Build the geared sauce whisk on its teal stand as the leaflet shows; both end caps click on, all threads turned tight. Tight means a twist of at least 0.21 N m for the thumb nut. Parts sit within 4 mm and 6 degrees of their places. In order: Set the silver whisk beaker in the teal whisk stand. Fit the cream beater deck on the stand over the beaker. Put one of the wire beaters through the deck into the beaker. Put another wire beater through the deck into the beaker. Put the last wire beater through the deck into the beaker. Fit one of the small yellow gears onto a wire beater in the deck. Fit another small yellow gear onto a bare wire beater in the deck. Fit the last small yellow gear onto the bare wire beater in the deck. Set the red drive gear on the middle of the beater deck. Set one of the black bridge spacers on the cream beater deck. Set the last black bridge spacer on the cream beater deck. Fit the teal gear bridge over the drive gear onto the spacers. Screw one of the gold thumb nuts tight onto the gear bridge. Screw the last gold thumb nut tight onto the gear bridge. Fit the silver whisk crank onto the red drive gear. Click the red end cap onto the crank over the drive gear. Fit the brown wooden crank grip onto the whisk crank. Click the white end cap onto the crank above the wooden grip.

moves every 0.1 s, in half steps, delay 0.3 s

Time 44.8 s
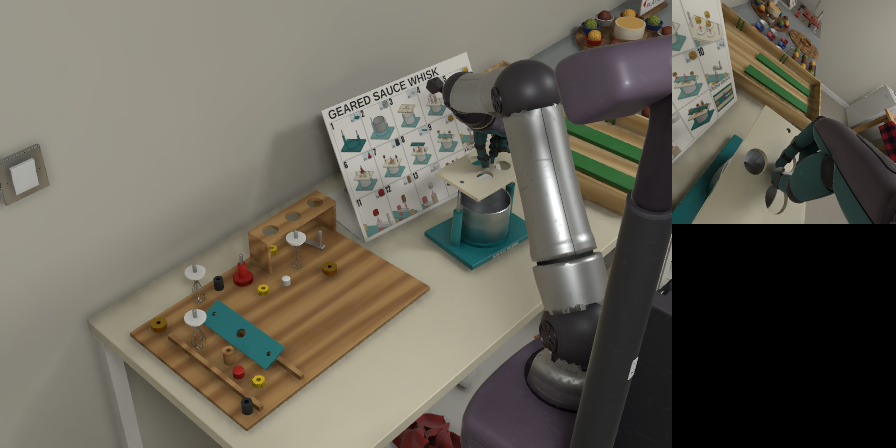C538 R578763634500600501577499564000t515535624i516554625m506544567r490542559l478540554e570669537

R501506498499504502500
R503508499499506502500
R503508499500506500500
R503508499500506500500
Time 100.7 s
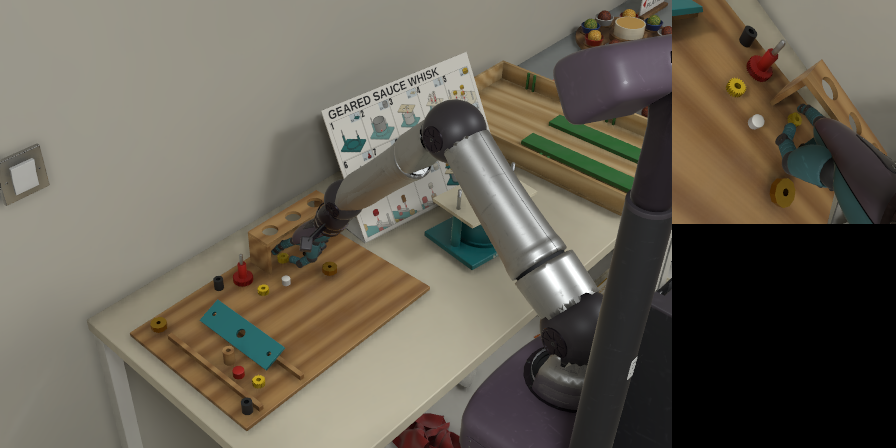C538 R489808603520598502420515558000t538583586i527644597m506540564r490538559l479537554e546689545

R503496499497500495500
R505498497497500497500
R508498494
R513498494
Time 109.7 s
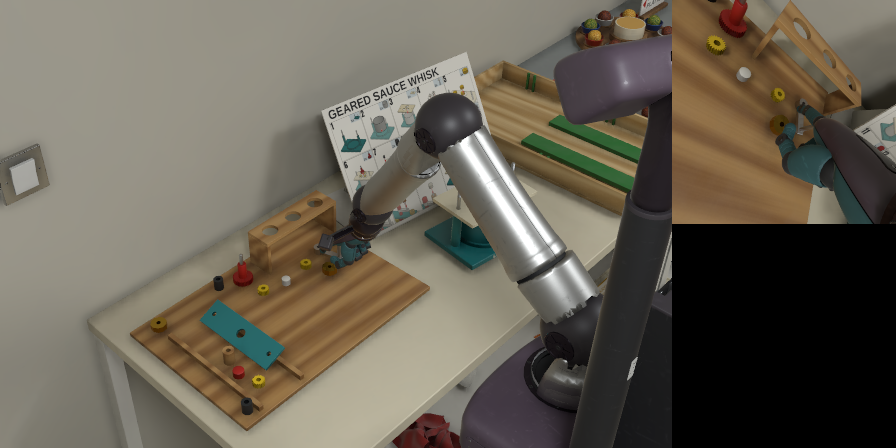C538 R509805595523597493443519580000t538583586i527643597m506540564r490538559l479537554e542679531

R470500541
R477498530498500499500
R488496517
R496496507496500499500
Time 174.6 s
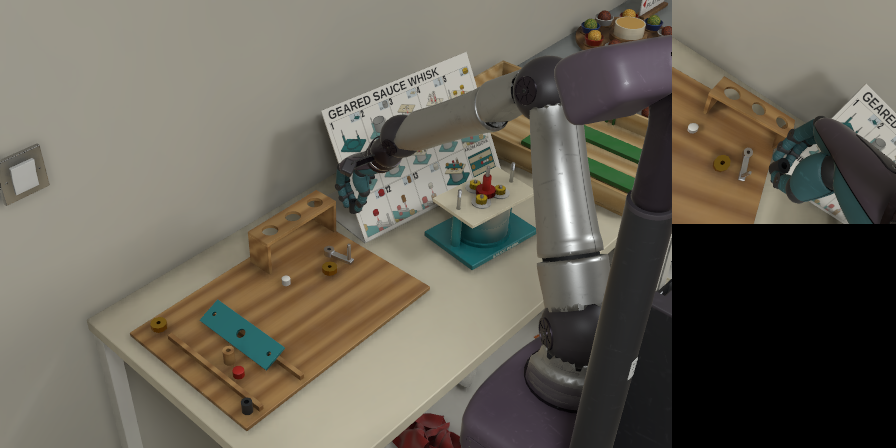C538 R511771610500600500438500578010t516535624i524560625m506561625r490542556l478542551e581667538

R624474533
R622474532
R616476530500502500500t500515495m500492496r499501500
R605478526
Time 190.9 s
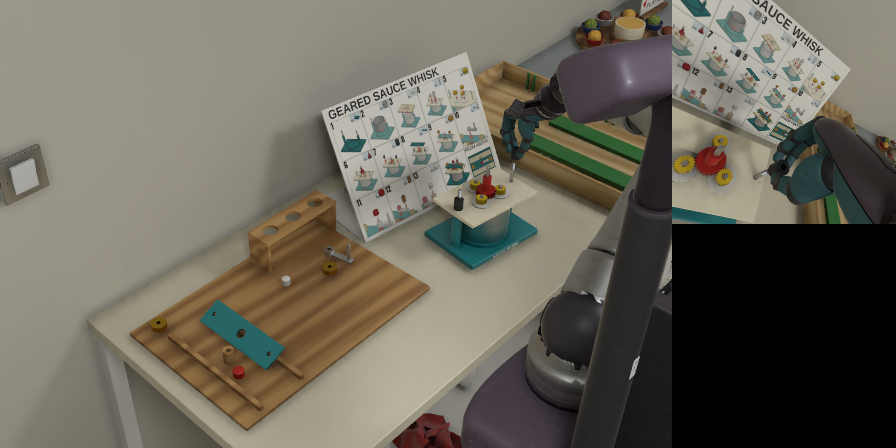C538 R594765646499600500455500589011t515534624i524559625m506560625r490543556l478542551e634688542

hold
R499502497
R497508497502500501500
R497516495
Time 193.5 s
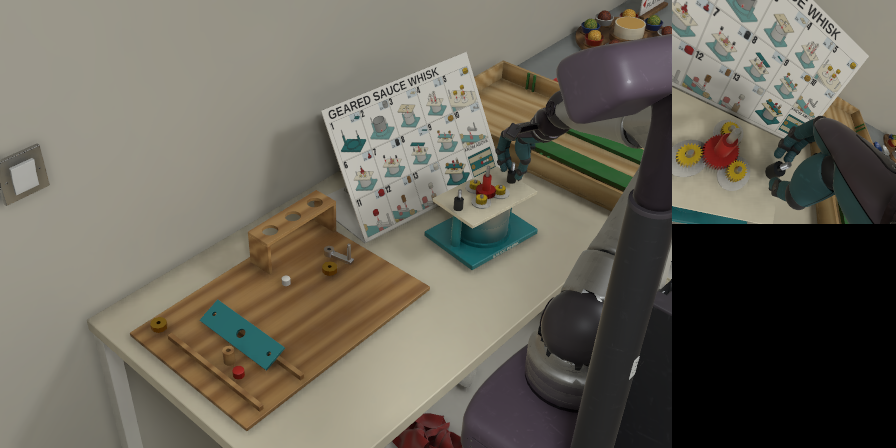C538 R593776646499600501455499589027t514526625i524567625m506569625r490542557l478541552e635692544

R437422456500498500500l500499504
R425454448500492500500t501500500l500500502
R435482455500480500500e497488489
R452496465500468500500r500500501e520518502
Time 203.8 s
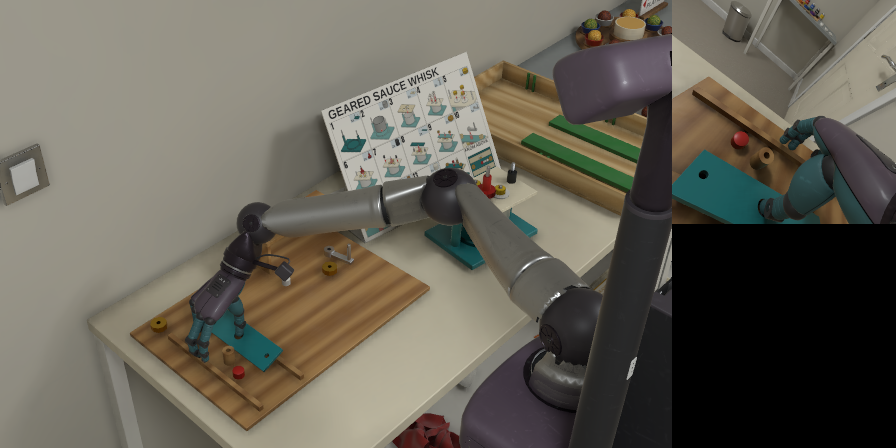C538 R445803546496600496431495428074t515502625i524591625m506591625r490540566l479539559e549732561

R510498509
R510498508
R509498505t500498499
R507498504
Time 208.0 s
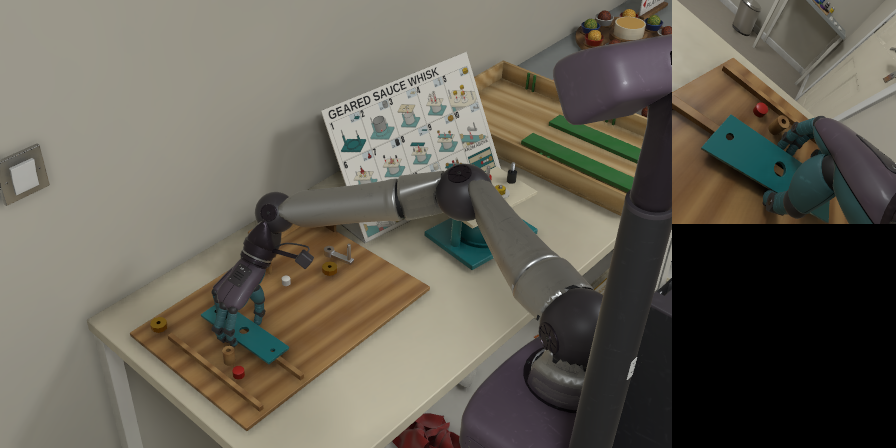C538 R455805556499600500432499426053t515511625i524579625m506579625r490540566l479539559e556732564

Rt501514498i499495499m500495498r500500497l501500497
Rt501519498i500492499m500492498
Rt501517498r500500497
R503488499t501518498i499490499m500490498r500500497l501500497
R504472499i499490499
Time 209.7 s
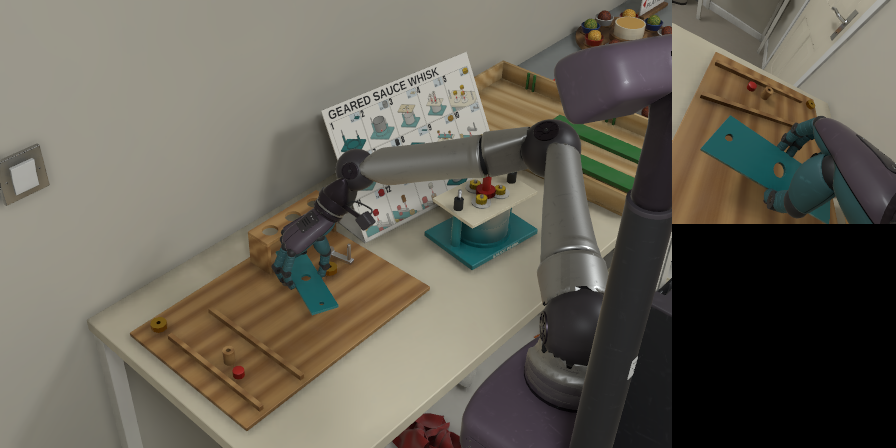C538 R486788576499600501407499463049t515513624i524577625m506577625r490541557l478541551e591713568

R605456564500544500500e581450459
R603454564500544500500e574452455
R603456564499542497500e566456452
R603456565501542498500
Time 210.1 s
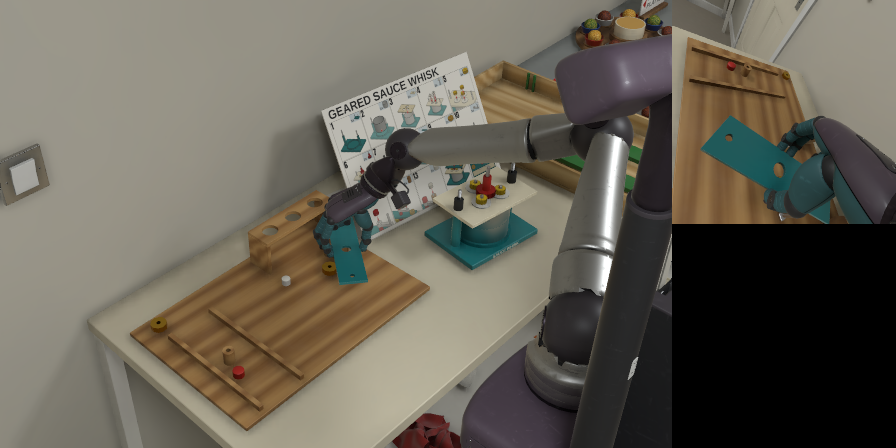C538 R508779590499600501400499493049t515513624i524577625m506577625r490542556l478542551e613701560

R603456565500542500500
R605456566500542500500
R605456564500542500500
R603456564500542500500
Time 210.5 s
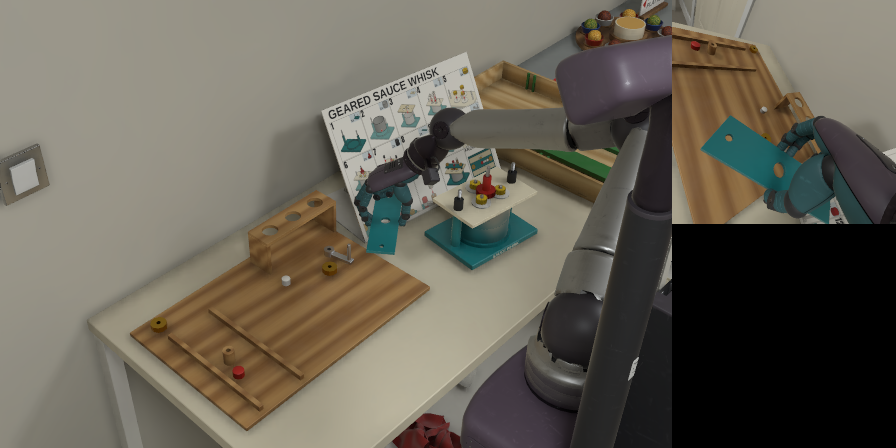C538 R525772600500600501401499517049t515513624i524577625m506577625r490542556l478542551e622694553

R603456564500542500500e528468459
R603454565501542498500e523472461
R603454565501542498500
R603456564501542498500
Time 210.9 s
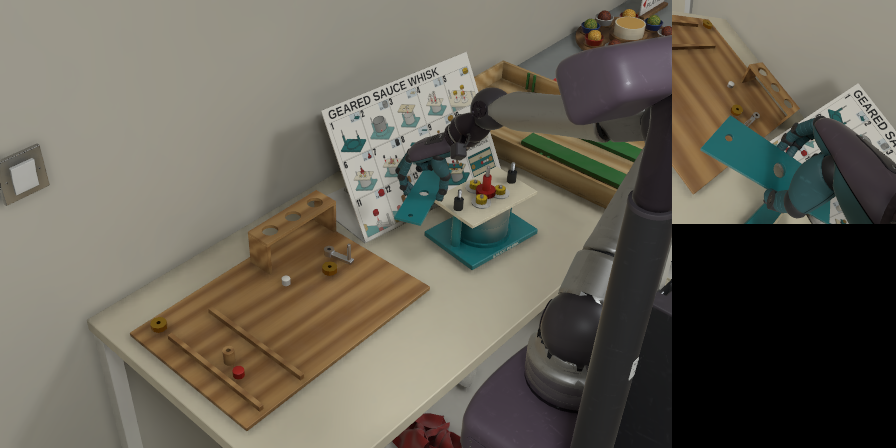C538 R545764612499600500410499543049t515513624i524577625m506577625r490542556l478542551e630687544

R589462555500540500500
R565472538500534500500
R541482524502528501500
R530486516503524499500
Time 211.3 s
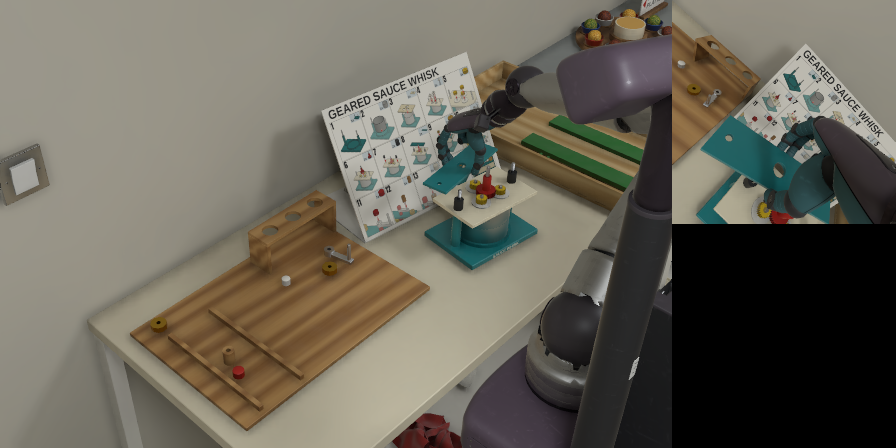C538 R564756624500600501425500566049t515513624i524577625m506577625r490542556l478542551e633683537

R532500519501518498500
R542520525501510498500
R541540524
R527544513
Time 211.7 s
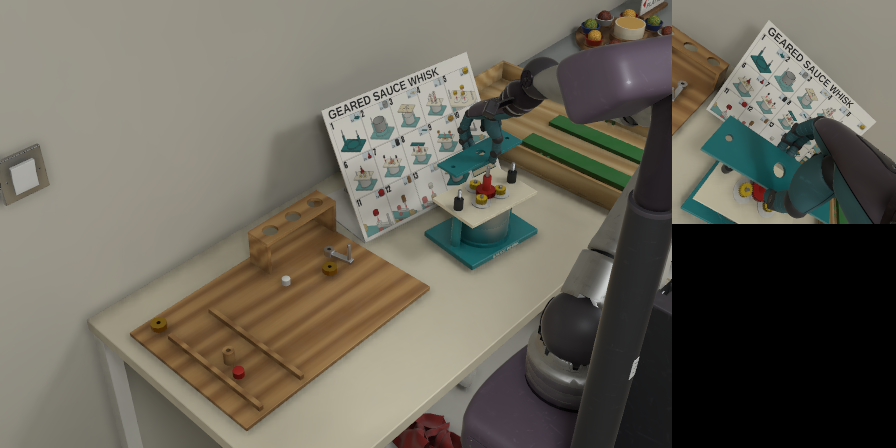C538 R573753630500600501438499578049t515513624i524577625m506577625r490542556l478542551e632678534

R509532503
R501516498
R499504497
Rt500518497r499501500
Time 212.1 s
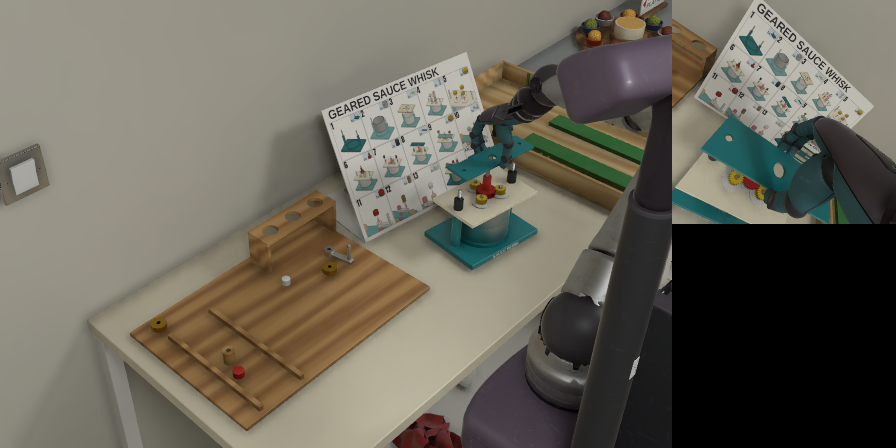C538 R579760634500600501440500580049t515513624i524577625m506577625r490542556l478542551e633681536

hold
hold
hold
hold
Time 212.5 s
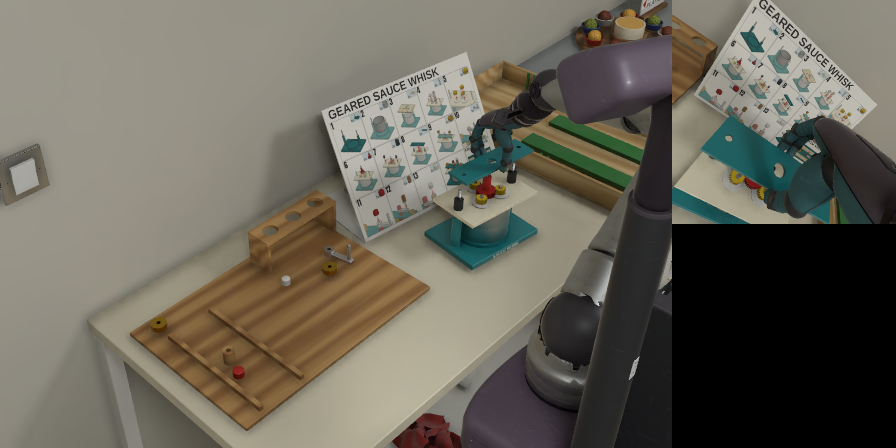C538 R579762634500600501440500580049t515513624i524577625m506577625r490543556l478542550e633682537

R499498496
R498498493
hold
R499496496
R499496497
hold
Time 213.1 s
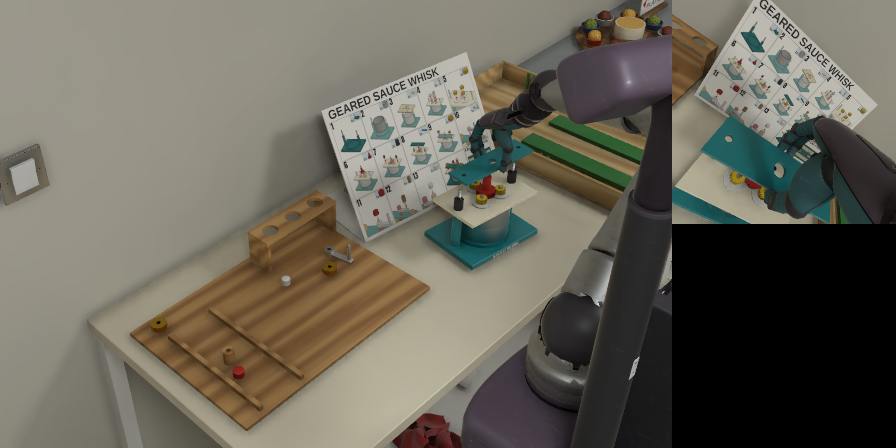C538 R579762633500600501440500580049t515513624i524577625m506577625r489543556l478542550e633682537

hold
R499498497499500502500
R498502499499502502500
R497504501
R497506503501502503500
R497506503
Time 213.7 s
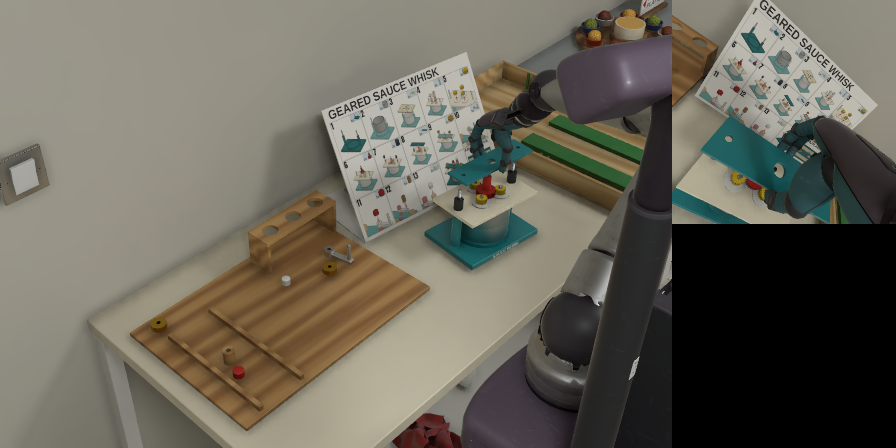C538 R578762633500600501440499580049t515513624i524577625m506577625r489543556l478542550e633682537

R500508500
R501510498499500502500
R501510496e507512504
R501510498e507510504
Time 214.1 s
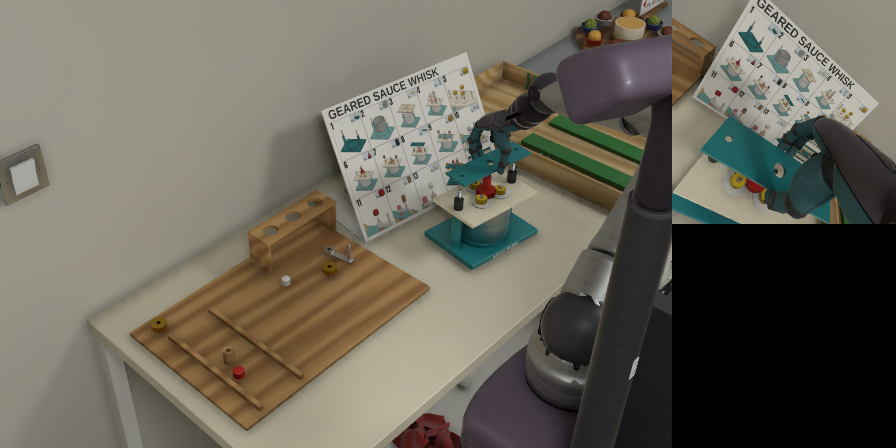C538 R578764634499600501441498581049t515513624i524577625m506577625r489543556l478542550e633683538

R499510497e503508503
R499510496e501506504
R499510496e501504504
R499510497e501504504
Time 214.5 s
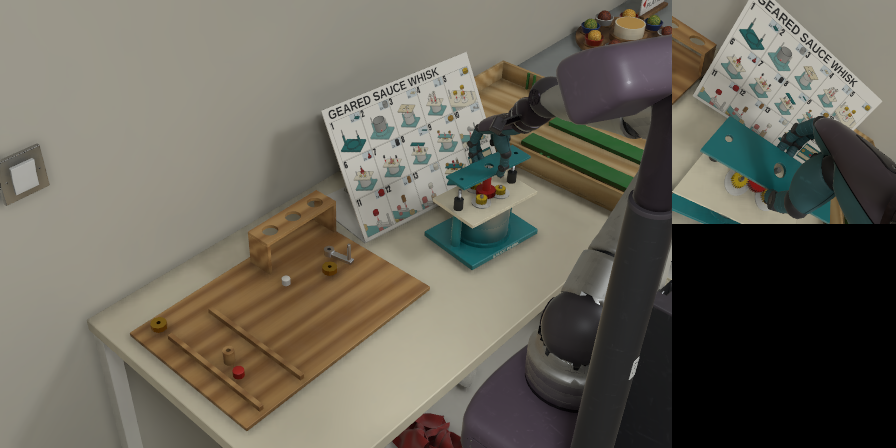C538 R578766635498600500441498581049t515513624i524577625m506577625r489543556l478542550e634685539

R499510497e501504504
R499512497e501506504
R501510496
R499510496
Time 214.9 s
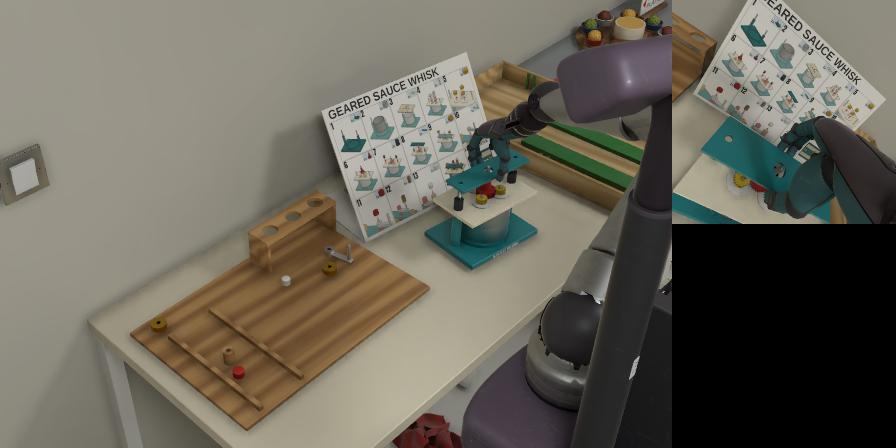C538 R578769635498600500441498581049t515513624i524577625m506577625r489543556l478542550e635686540

R499510496t502518498
R499510497
R501510498
R501510498
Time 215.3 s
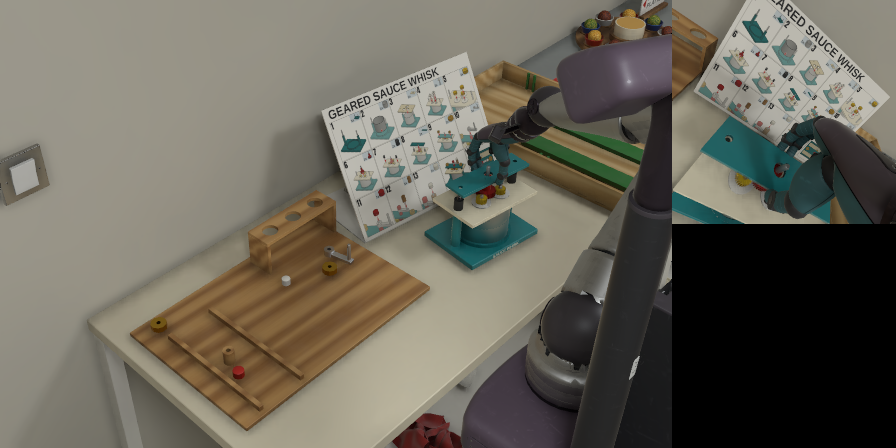C538 R578771634498600500441498581049t515513624i524577625m506577625r489543556l478542550e635687540

R499510496
R499512496
R501496496
hold
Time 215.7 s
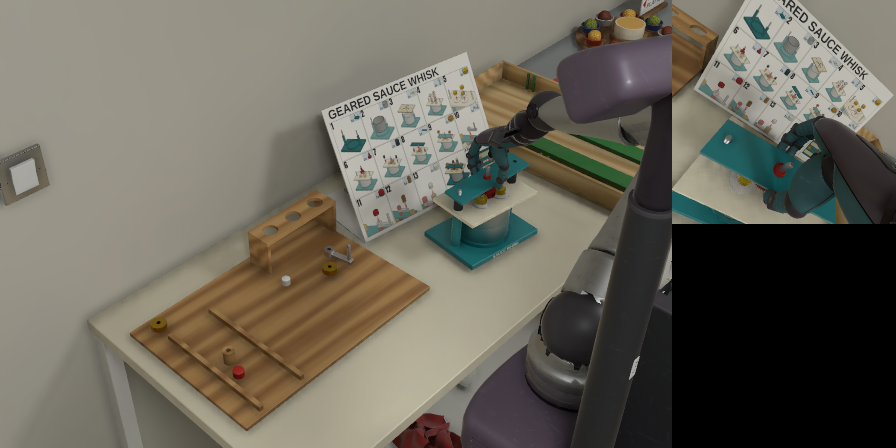C538 R578773635498600501441498581049t515513624i524577625m506577625r489543556l478542550e635688541

R501492498
hold
hold
hold
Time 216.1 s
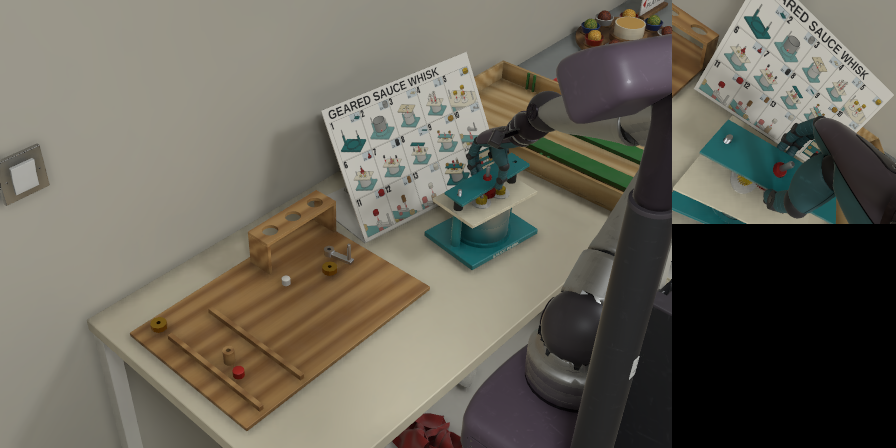C538 R578773634498600500441498581049t515513624i524577625m506577625r489543556l478542550e635688541

hold
R499498497501500498500
R501500498
R501504498
R501508498
R501510498
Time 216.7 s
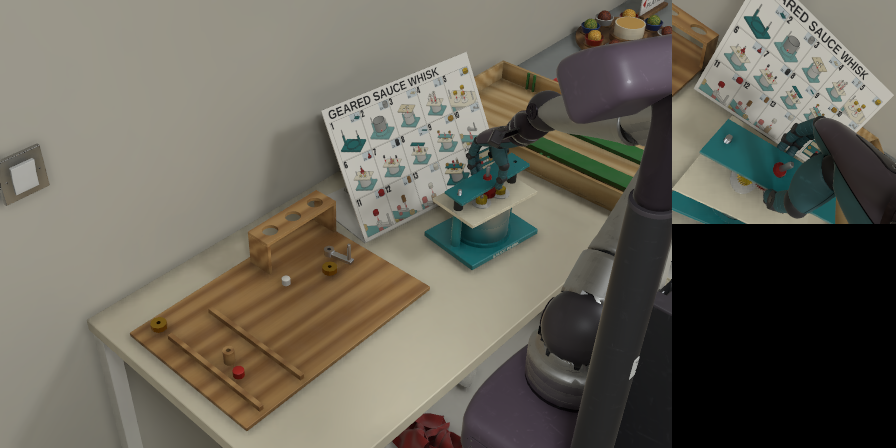C538 R578773635498600501441499581049t515513624i524577625m506577625r489543556l478542550e635688541

R501498498t500519497m500492499
hold
hold
hold
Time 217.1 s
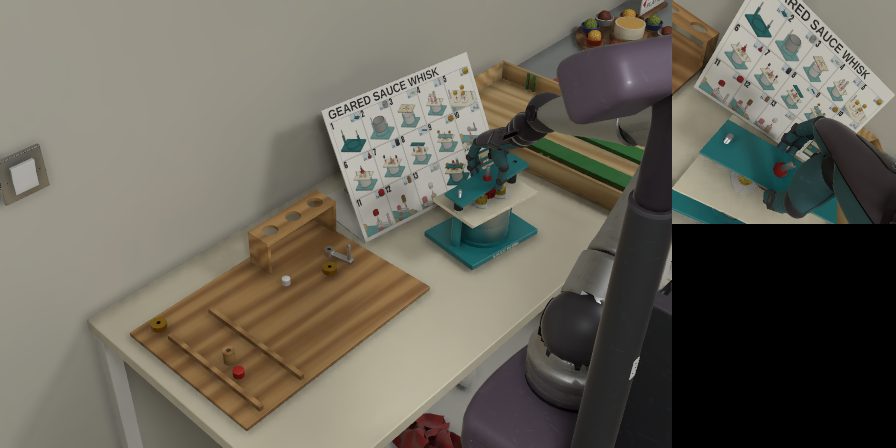C538 R578774635499600501441498581049t516513624i524577625m506576625r489543556l478542550e634688541

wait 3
R501498498499500502500
R501498498499498504500
R501500498497500503500
R500500500496504499500
R500500500499504496500
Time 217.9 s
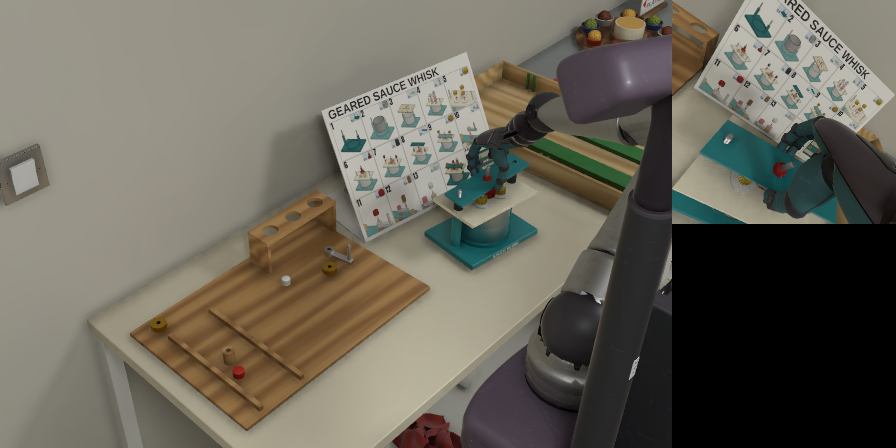C538 R578774635498600500441499581049t516513624i524577625m506577625r489543556l478542550e634688541

R501500498504498495500
R501500496505498497500
R503502497505502504500
R503502497501502504500
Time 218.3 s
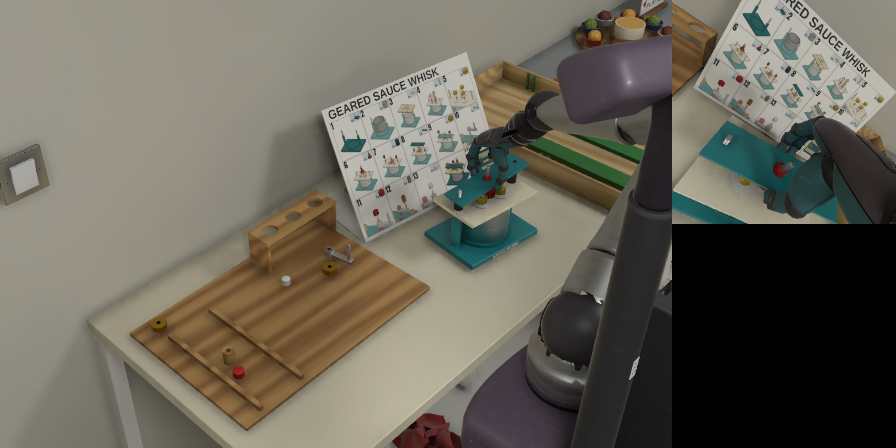C538 R578774635499600499442500581049t515513624i524577625m506577625r489543556l478542550e634688542

R501502498496498505500
R500502500496498501500
R500502500494502498500
R501502498499502496500
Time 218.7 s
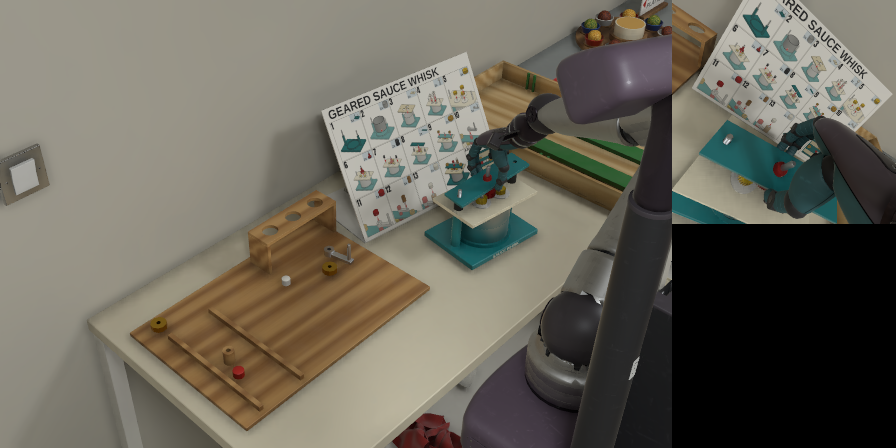C538 R578774634498600501441498581049t515513624i524577625m506577625r489543556l478542550e635688541

R501502498504498495500
R501502496505498497500
R503504497503502503500
hold
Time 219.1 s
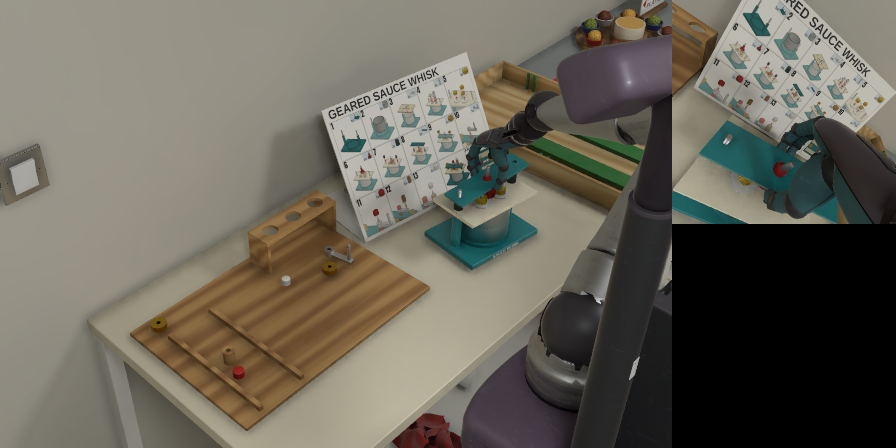C538 R578774635499600499442500581049t515513624i524577625m506577625r489543556l478542550e634688542

R503504499497500501500
hold
hold
hold
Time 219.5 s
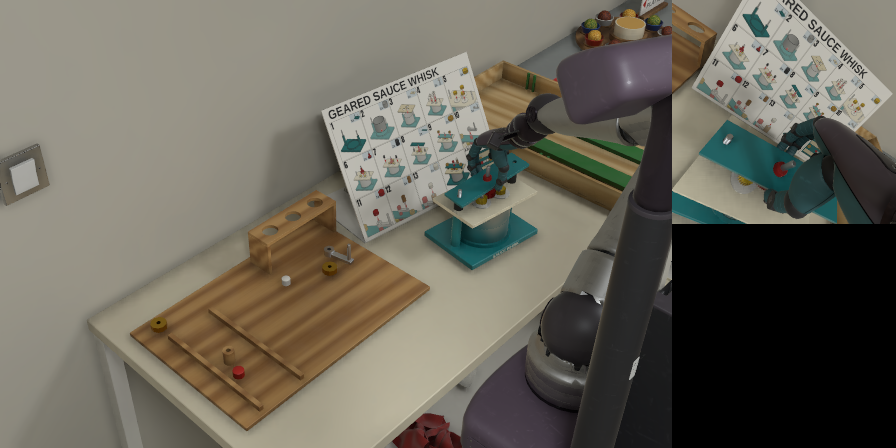C538 R578774634498600502442498581049t515513624i524577625m507577625r489543556l478542550e634687541

R501502498
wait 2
R501504498
R501508498
R501512498
R501516498
R501498498
Rt500518498i500490499m500492498
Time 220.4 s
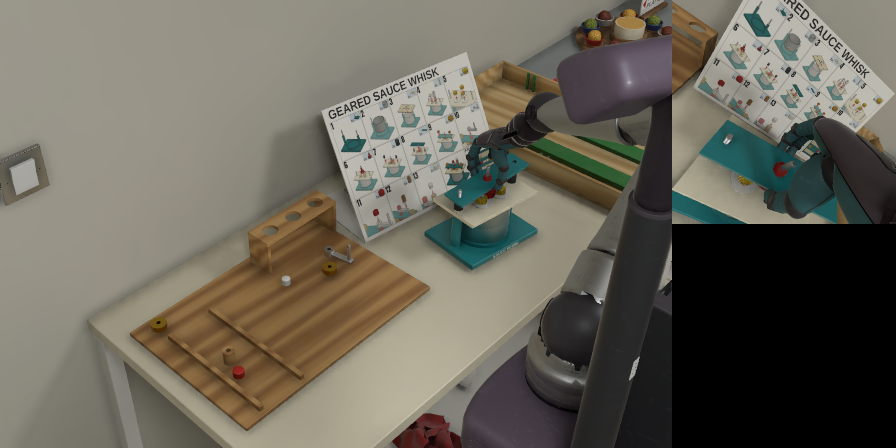C538 R578774635499600501441499581049t515513624i524577625m506577625r489543556l478542550e634688542

Rt500517498i500489499m500495499
Rt500517497
Rm500497499
Rt501518497i499490498m500499500
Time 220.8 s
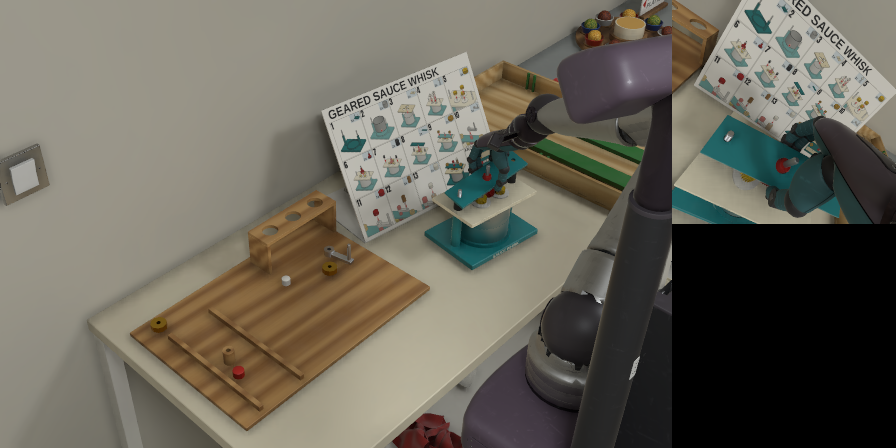C538 R578775634499600500441500581040t515517624i524575625m506569624r489543556l478542550e634688542

R498494499501498503500
R496494499501496504500
R496496499501494504500
R494496500499498502500
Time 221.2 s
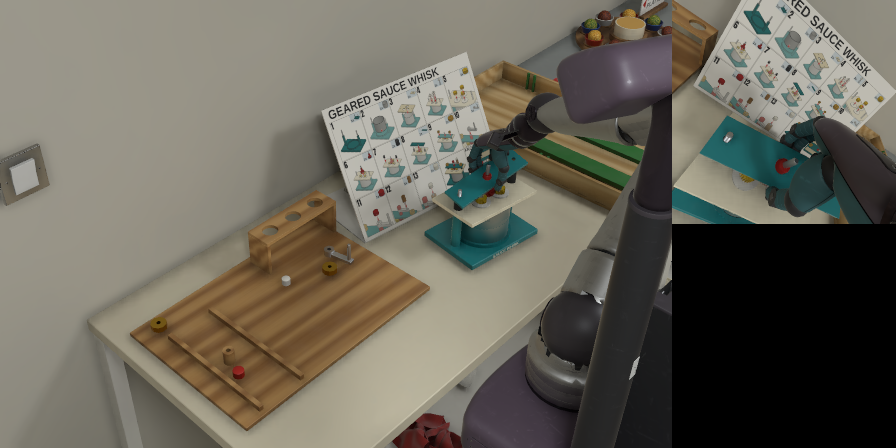C538 R578775634499600500442500581039t515517624i524574625m506567624r489543556l478542550e634688542

R496496501501504498500
R496496501504500495500
R496496499508494496500
R497496497508498501500
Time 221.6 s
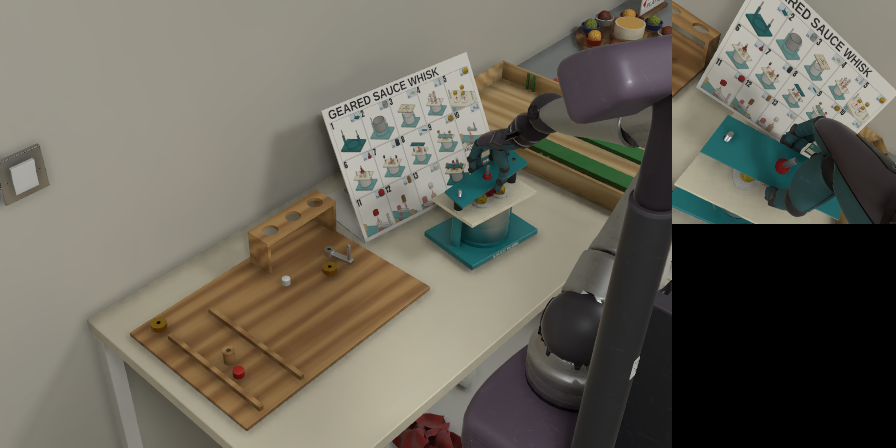C538 R578775634497600499440499580039t515516624i524574625m506567624r489543556l478542550e635689542

R497496497506504506500
R496496499501500509500
R496498501496494507500
R495498503496498501500
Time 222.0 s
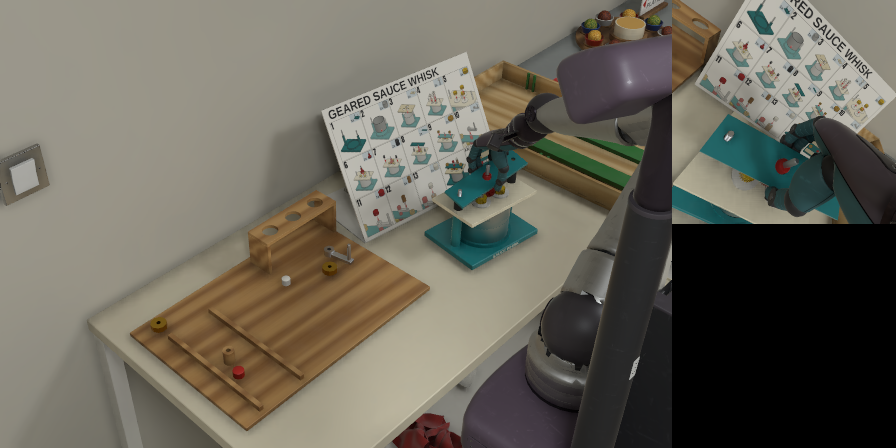C538 R578775634499600502441498581039t515516624i524573625m506567624r489543556l478542550e634687541

R495498503497504495500
R494496500502500494500
R496496499508494496500
R499498497508498503500
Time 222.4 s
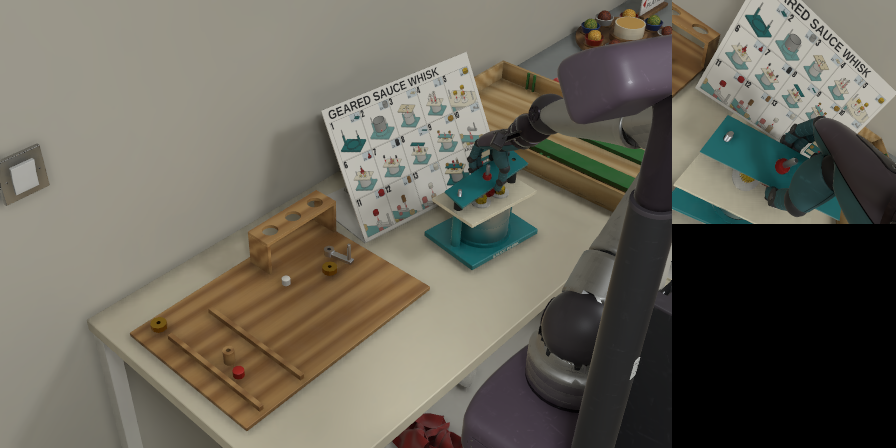C538 R578775635497600500440498580039t515516624i524573625m506567624r489543556l478542550e635689542

R497498495506504506500
R497498497503502505500
R496496501499498502500
hold
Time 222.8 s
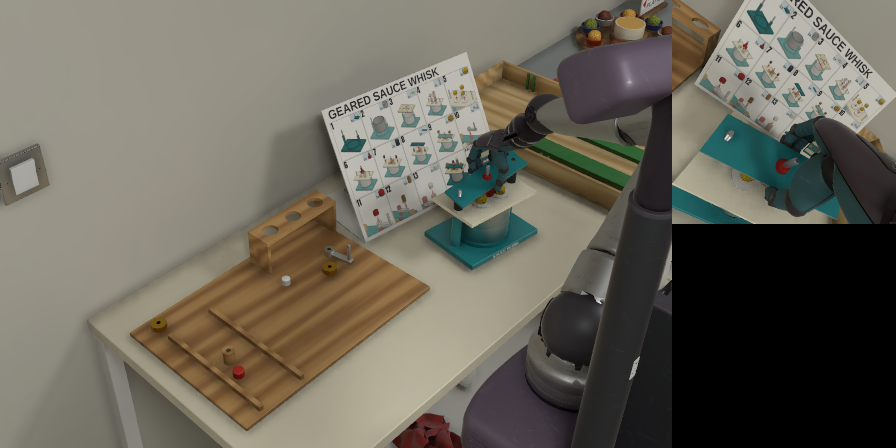C538 R578775635500600501440499580039t515516624i524573625m506567624r489543556l478542550e634688542

hold
R496496499500498500500
hold
hold
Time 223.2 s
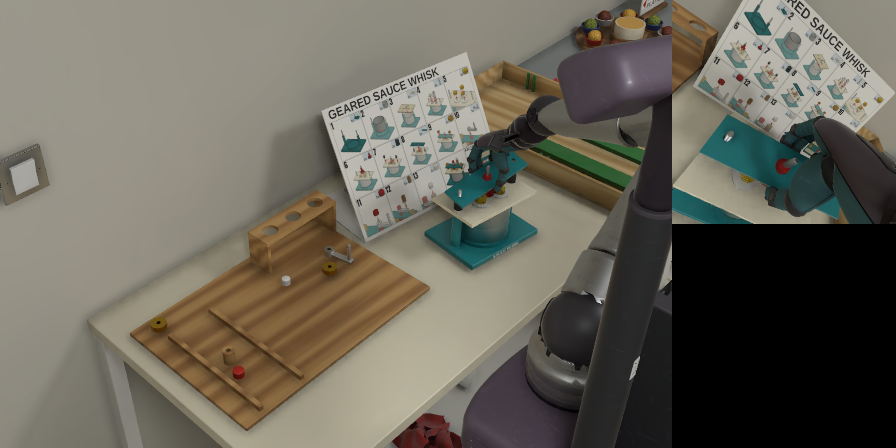C538 R578775635498600501441498581039t515516624i524573625m506567624r489543556l478542550e634688541

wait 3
R496500499t502519497
R496502499
R496506499
R496506499
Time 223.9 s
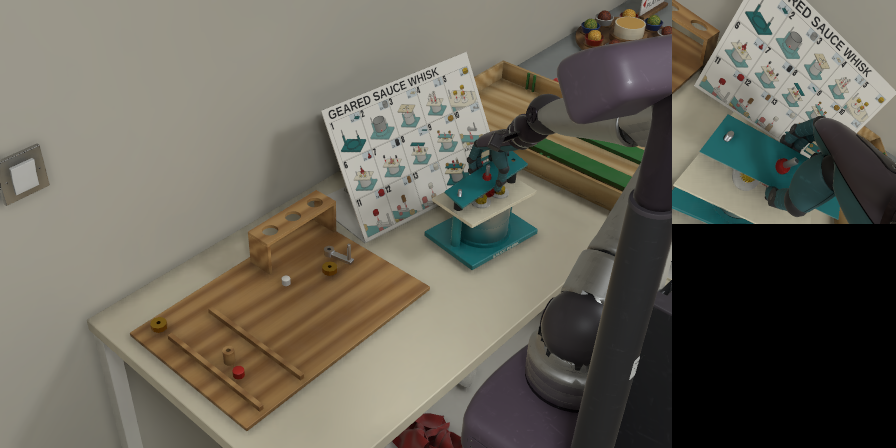C538 R578775635498600500441499581039t515516624i524573625m506567624r489543556l478542550e634688542

hold
Rt501518497i499492499m500498499
hold
hold
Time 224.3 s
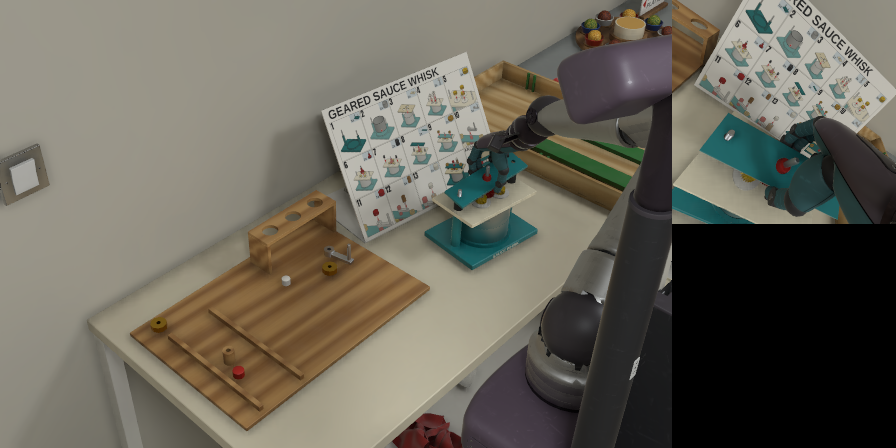C538 R578776635498600500441499581038t516517624i524573625m506567624r489543556l478542550e634688542

Rt501512498i499495499
Rt500504500i500498500m500500501
R496496499t500499500i500501500m500502500
Rt500497500i500503500m500504500
Rt500496500i500506500m500507500
R499496497t500490499i500513500m500516501r500500503l500499501
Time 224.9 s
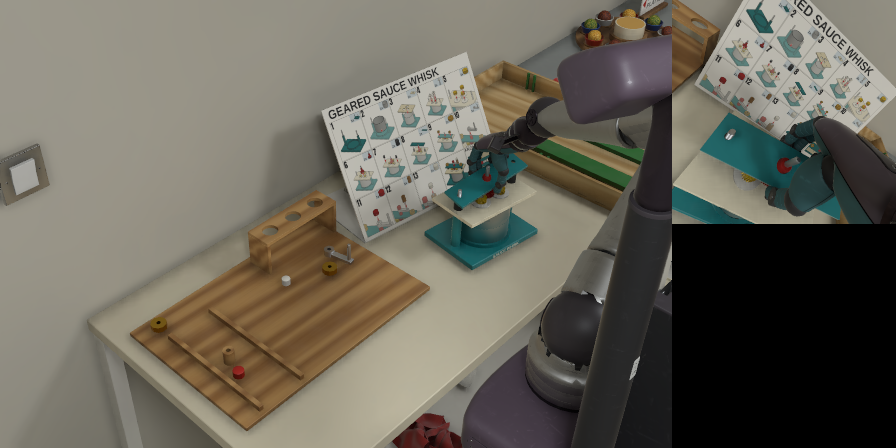C538 R578776635498600501441498580038t515516625i524572625m506566624r489543556l478542550e634689542

R499496497t500490499r500498506l501498505
Rt500496500i500506500m500512501r500499504l501497505
Rt500501500m500505501r500498505l501499506
Rt500503500
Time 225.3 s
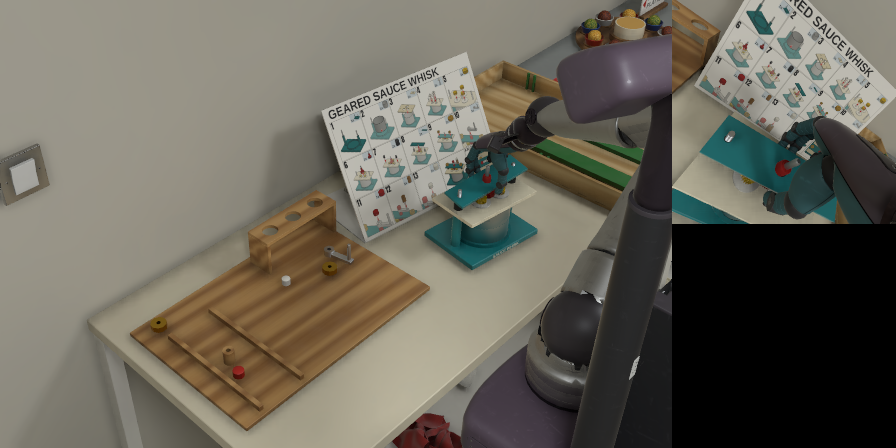C538 R578776635498600501440498580057t515508624i524583625m506579624r490543558l478541551e634689542

Rm500499500r500499503
Rt500502500i500499500m500499500r500500503l500500502
R501496498t500506500i499497500m500497500r500500501l500500501
Rt500502500i500499500m500499500r500500501l500500501
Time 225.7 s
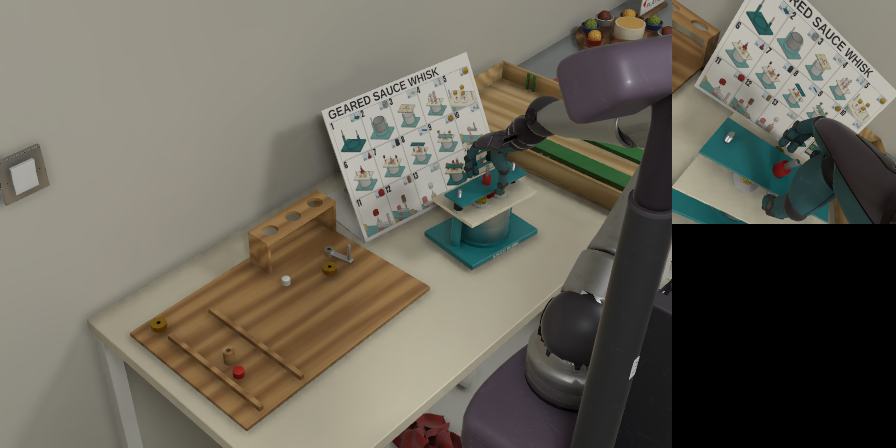C538 R578776635498600501440498580063t515507624i524586625m506586625r490540564l479539558e634689542

R501494498t500506500i500497500m500497500l501500500
R499492496t500499500i500499500m500499500
R499478496t500499500
R496460494
R484438491
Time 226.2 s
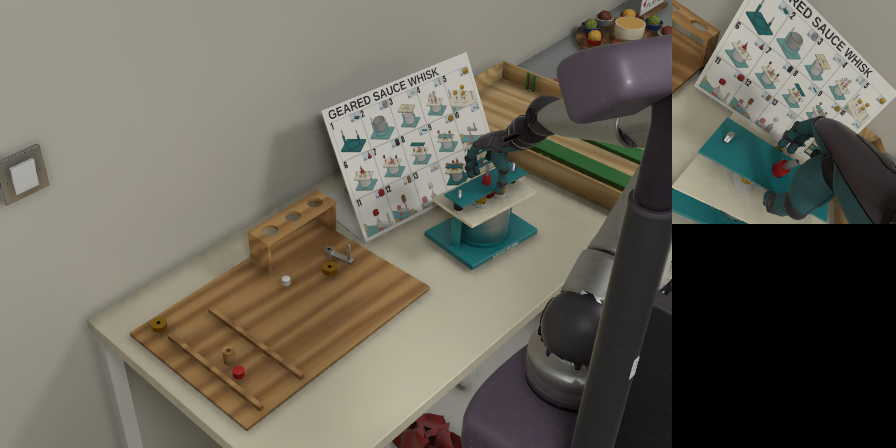C538 R578776635498600501440498580058t515511624i524584625m506584625r490540566l478539559e634689542

R466428482
R432450469500502500500e460454487
R404484458500506500500e440454497
R387516452
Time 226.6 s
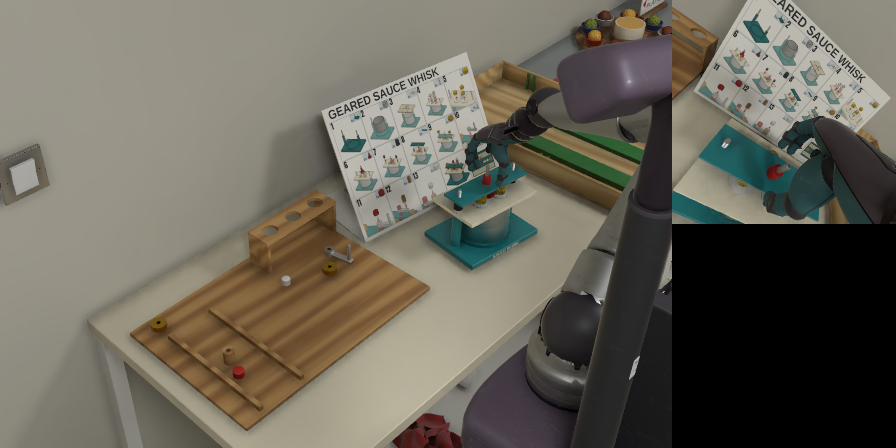C538 R577770634498600501441498580057t515510624i524583625m506583625r490540566l479539559e633685540

R386530450501506498500
R386536450
R386538450500506500500
R386538450500506500500
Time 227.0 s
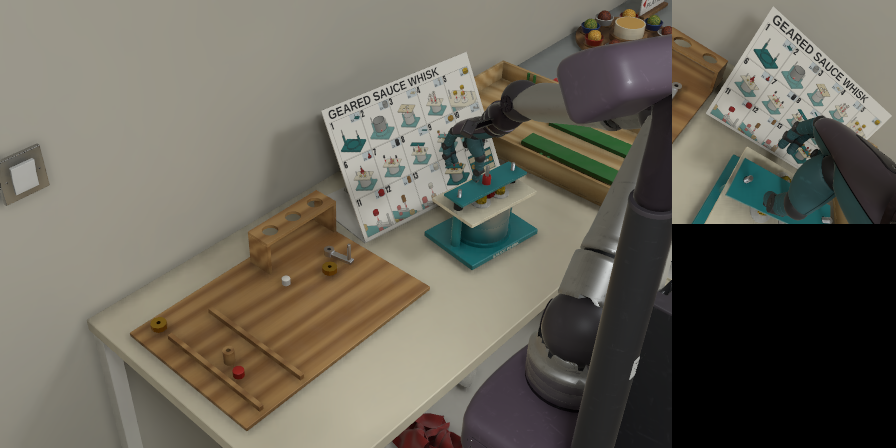C538 R562765628498600501442498582057t515510624i524583625m506583625r490540566l479539559e624677539

R386536450
R387536448501504498500
R389536448501506498500
R386536450
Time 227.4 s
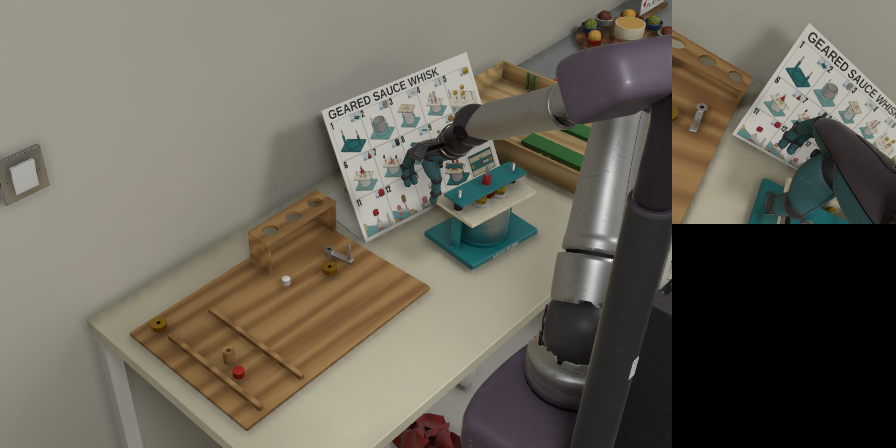C538 R540772620499600501445499584057t515510624i524583625m506583625r490540566l479539559e603670541

R386538450500506500500
R388542450500506500500
R394548452500506500500
R415558464
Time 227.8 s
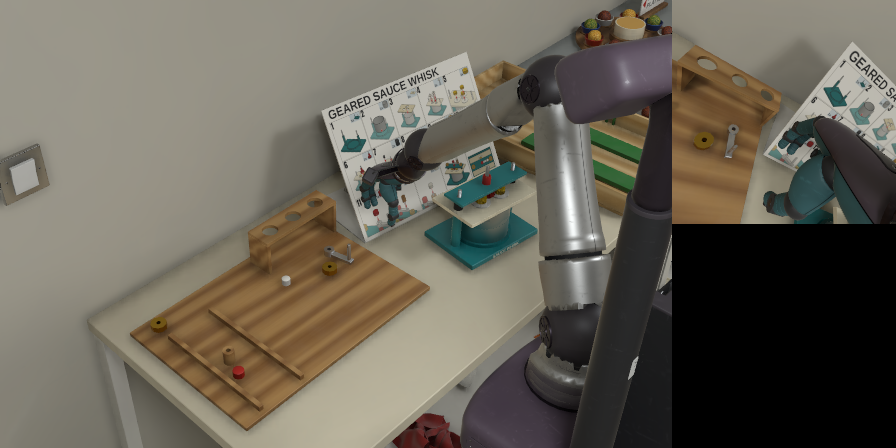C538 R516780610500600501448499586057t515510624i524583625m506583625r490540566l479539559e571668537

R441568474
R471562486
R490548492
R499528497
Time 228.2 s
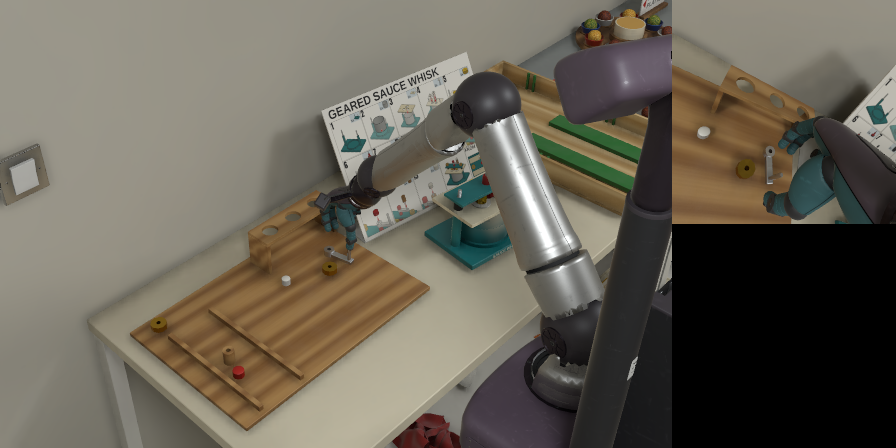C538 R498790603500600500451500587057t515510624i524583625m506583625r490540566l479539559e549674533

R501512498500500500500
hold
R502500501
hold
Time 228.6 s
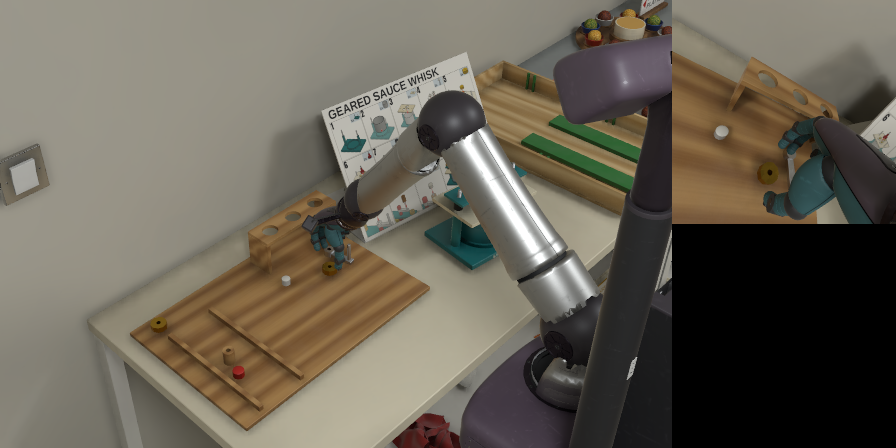C538 R495798602500600500451500587057t515510624i524583625m506583625r490540566l479539559e543678532

hold
R503498499
R503500499t500506500i500495500m500495500
R502512501
R502528501i500495500m500495500
R502536501t500504500i500496500m500496500
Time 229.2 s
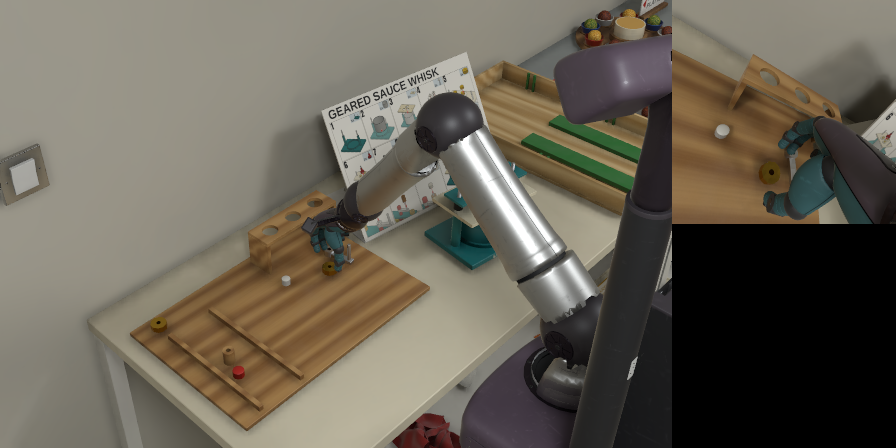C538 R495799602500600500451500587057t515510624i524583625m506583625r490540566l479539559e543679532

R502536501i500498500m500498500
R501524498t501512498i499494499m500494498r500500498l500500499
Rt500503500i500498500m500498500r501500500l500499500
Rt501510499i500494500m500494499r500500498l500500498
